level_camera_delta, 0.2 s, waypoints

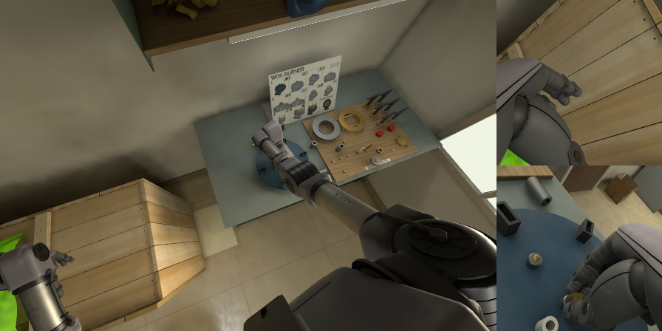R 188 880 368, 0 100 1, 69 1 -72, 5, tips 15 36 125, 21 57 125, 5 55 125, -12 43 56, -28 41 50. L -577 651 -118, 10 82 -57, 56 -52 -65, 96, tips 15 12 123, 26 -105 124, 5 -106 125, -16 -106 122, -40 -102 103. Base. Camera 943, 0 93 36, 100 0 0

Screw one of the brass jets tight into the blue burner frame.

R500500499500499500501t500500500i500501500m500501500r500500500l500500500 L500500500 B500500500
